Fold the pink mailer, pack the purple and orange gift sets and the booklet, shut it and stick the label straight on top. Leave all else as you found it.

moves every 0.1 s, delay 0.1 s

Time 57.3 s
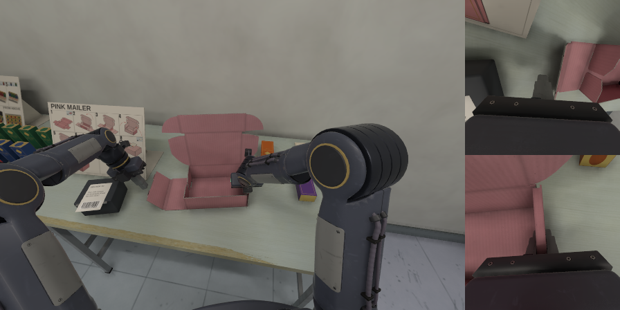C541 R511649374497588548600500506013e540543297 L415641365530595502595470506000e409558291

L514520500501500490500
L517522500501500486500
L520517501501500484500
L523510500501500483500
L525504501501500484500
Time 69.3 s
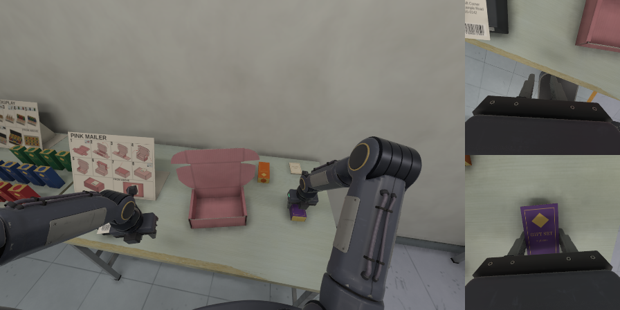C541 R572686373502598521600500490059e573564317 L430651322498598517599500512032e422537257

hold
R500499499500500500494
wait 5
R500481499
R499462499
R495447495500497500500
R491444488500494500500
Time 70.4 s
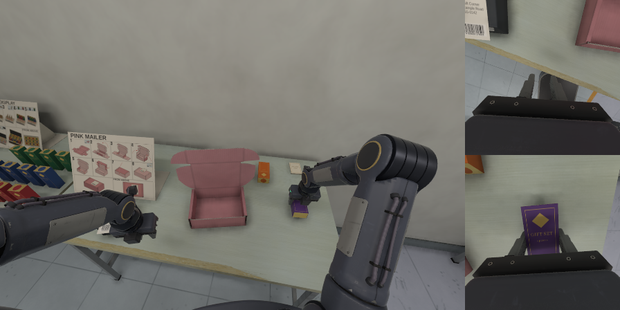C541 R572676373502598521600500491059e573559313 L429651321498598517599500512032e422537257

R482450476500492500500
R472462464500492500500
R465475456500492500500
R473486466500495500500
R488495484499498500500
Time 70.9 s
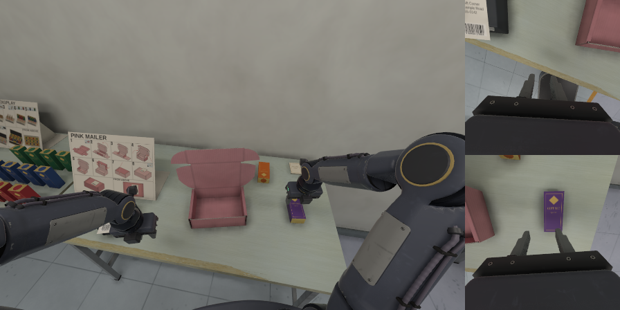C541 R559656357499598522600500504052e572544292 L430651322498598517599500512032e422537257

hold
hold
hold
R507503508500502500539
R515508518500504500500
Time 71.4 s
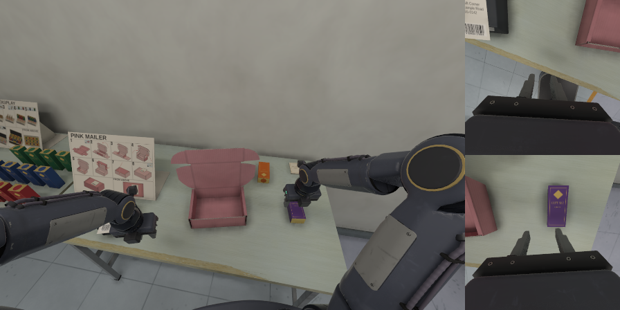C541 R558656356499598521600500505052e572543289 L430651322498598517599500512032e422537257

R521513526500505500500
R523514529500506500500
R519511524501505500500
R513506516501503500500
R507503508
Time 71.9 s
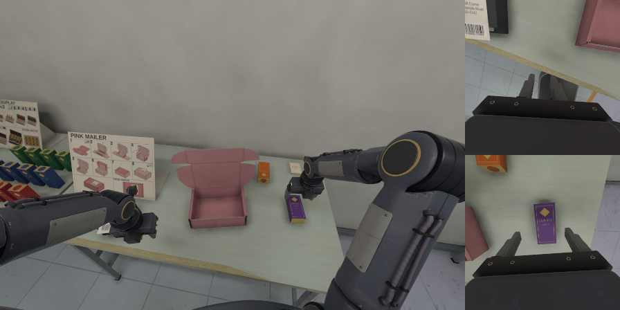C541 R568662369500598521600501496091e573549300 L429651322498598517599500512032e422537257

R504501504
hold
hold
hold
hold
R500523497
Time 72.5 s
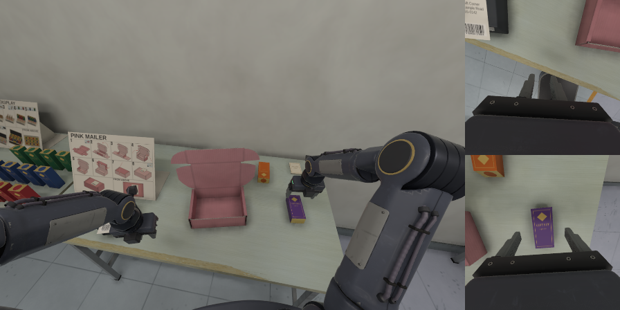C541 R570663371501598521600500495091e574551302 L429651322498598517599500512032e422537257

R500545495
R500552496
R500542498
R500529498
R499518498500500500462
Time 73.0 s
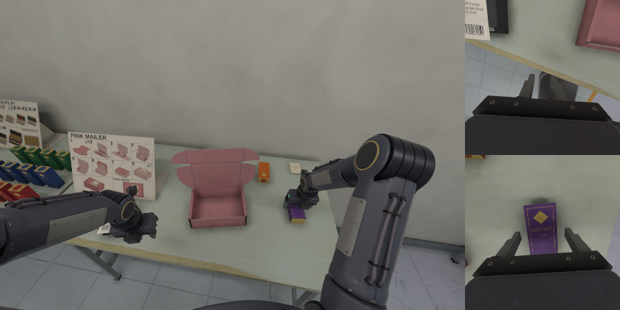C541 R570683370501598521600500495091e573559313 L429651322498598517599500512032e422537257

R500508499
hold
R500499499
hold
hold
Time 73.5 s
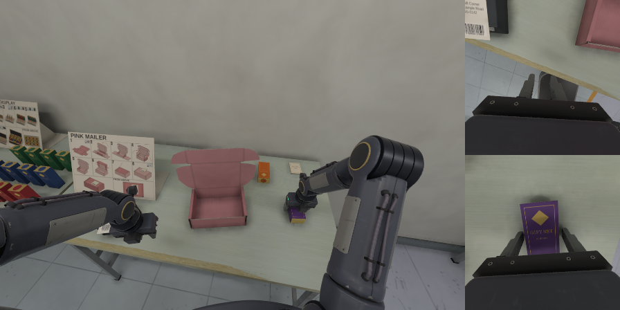C541 R570687370501598521600500495072e573562316 L429651322498598517599500512032e422537257

hold
hold
hold
R500499499500500500494
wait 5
R500482499
R499464499
R496450497501497500500
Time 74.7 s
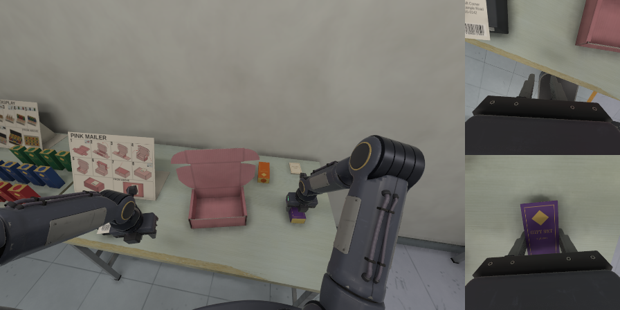C541 R570684369501598521600500495058e573561314 L429651321498598517599500512032e422537256

R493447491500495500500
R485451480500494500500
R475459468500494500500
R468472460500494500500
R465481457499495500500
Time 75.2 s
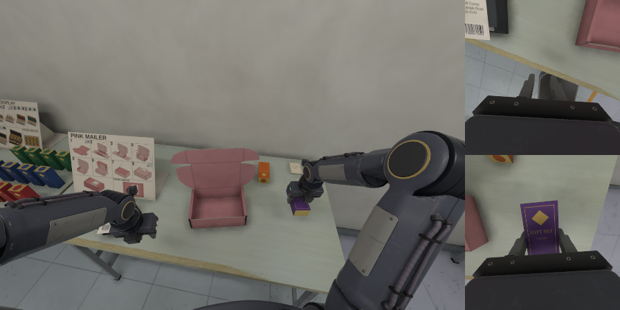C541 R563660362499598522600500504058e572546295 L429651322498598517599500512032e422537257

R464485454499494500500
R466487456500494500500
R472489463
R480492475
R489496486
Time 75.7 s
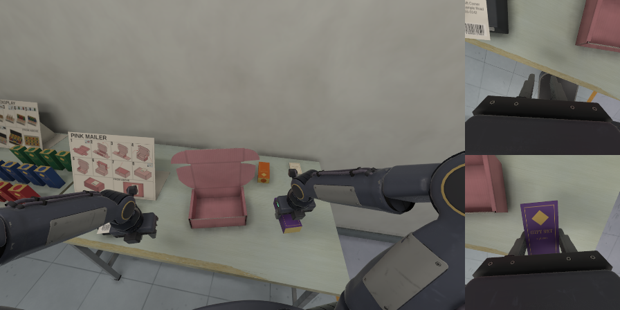C541 R547652341498598522599500513058e571539278 L430651322498598517599500512032e422537257

R494498493
hold
hold
hold
B499499504
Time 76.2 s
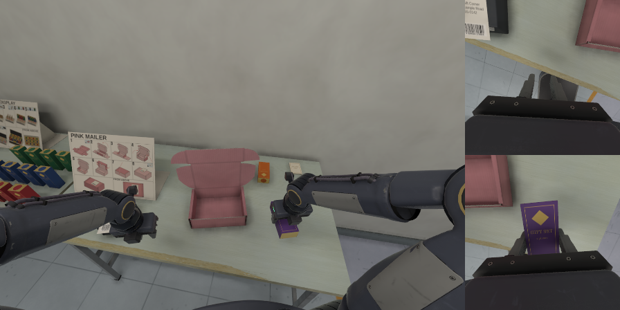C541 R543651337497598521599500513058e571538275 L429651322498598517599500512032e422537257

R500499499 B497495515
B494489532
B490483548
B488479560
B487476567
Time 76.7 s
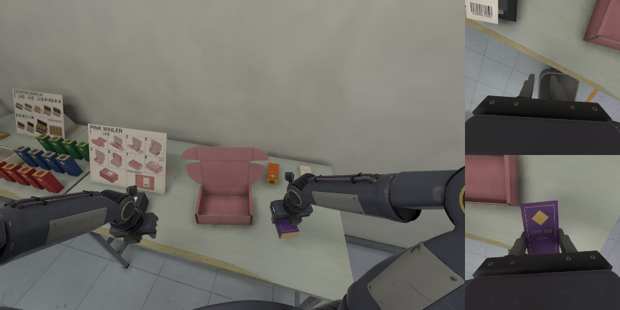C541 R543651337497598521599500513058e571538274 L430651321498598517599500512032e421537259

B486475571
B486476569
B488478563
B490482552
B492486539
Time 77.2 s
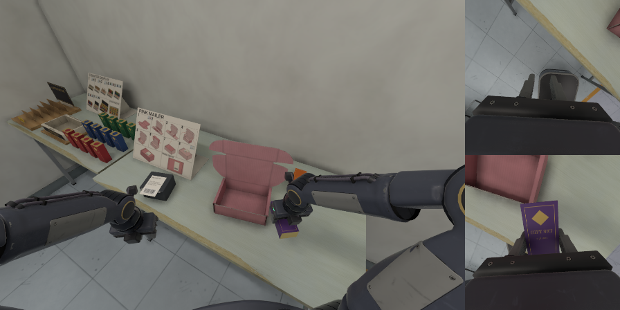C541 R543651337497598521599500513058e570538275 L429651322498598517599500512032e421537259

B495492522
hold
hold
hold
hold
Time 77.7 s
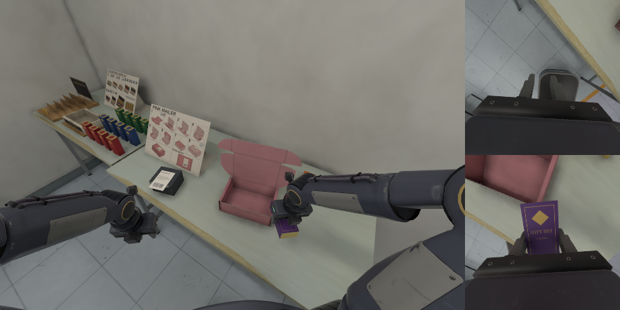C541 R543651337497598521599500513058e571538275 L430651322498598517599500512032e422537257

hold
R489502514500505500500
R476506530500512500500
R466509544500519500500
R463510549500524500500
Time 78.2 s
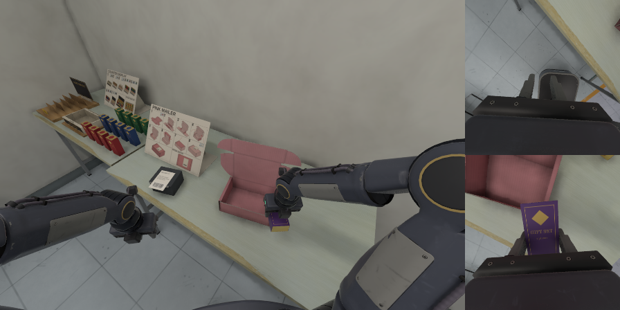C541 R537653345500598521600500501058e567539283 L429651322498598517599500512032e422537257

R460510552501525500500
R460510551501521500500
R460509551501513500500
R461509549
R468508540
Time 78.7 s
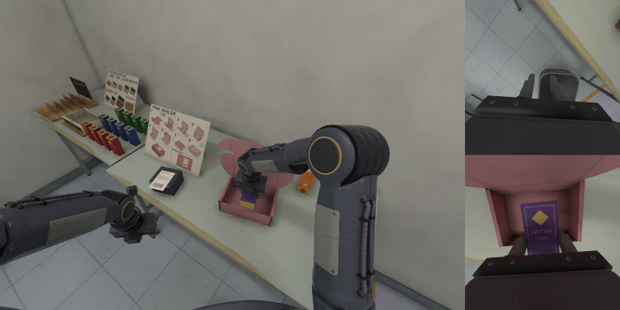C541 R516658372508598519595499467058e545549307 L430651322498598517599500512032e422537257

R478505528
R490502515
R496500507
R499499502
hold
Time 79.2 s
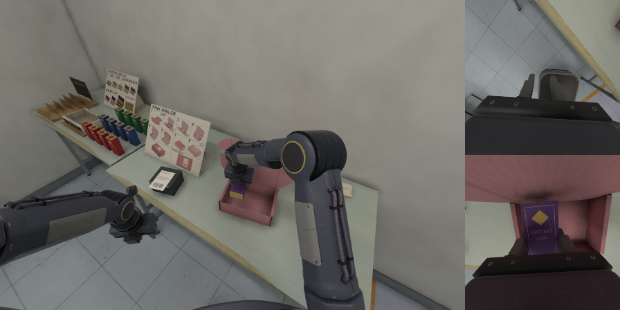C541 R508661383507598520595500468058e537558316 L430651321498598517599500512032e422537256

hold
R500521499
R500542499
R501551498
R501545499
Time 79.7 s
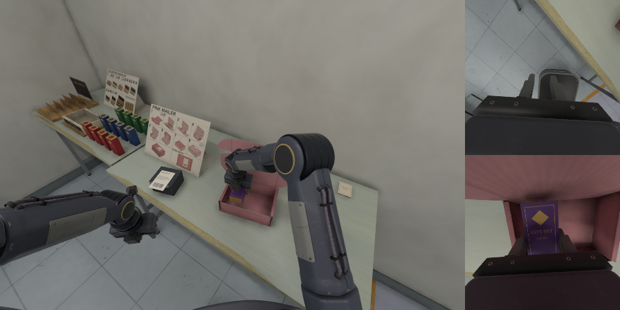C541 R507672383507598520595499468058e534562320 L430651322498598517599500512032e422537257

R501532498
R501521499
R500510499
R500505499500500501514
hold
